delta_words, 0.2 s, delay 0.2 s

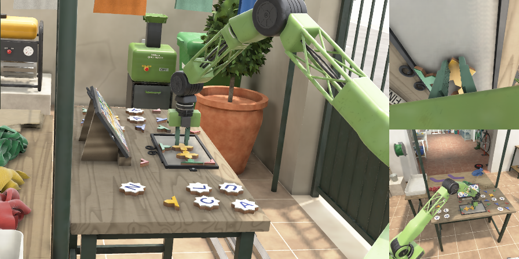R 16 694 2038, 0 100 0, 98 0 21, 21. Base. Camera 699, 3 29 96, 100 -9 0

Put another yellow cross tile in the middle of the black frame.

R right 0 tipaway 0 open 15 B500500500
